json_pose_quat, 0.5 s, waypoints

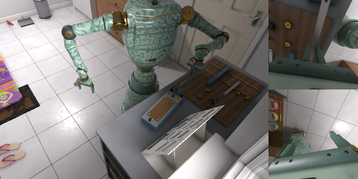R 102 -523 682, 0 0 -100, -56 -83 0, 110. L 342 243 914, 0 0 -100, -88 -47 0, 17. Base. Camera 1175 -427 1798, -65 19 -73, 24 97 3
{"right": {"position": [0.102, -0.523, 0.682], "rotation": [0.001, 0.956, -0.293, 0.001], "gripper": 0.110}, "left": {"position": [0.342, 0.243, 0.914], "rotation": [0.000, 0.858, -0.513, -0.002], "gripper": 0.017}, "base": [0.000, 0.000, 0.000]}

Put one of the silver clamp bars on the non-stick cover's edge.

{"left": {"position": [0.431, 0.131, 0.947], "rotation": [-0.001, 0.876, -0.483, 0.000], "gripper": 0.000}}
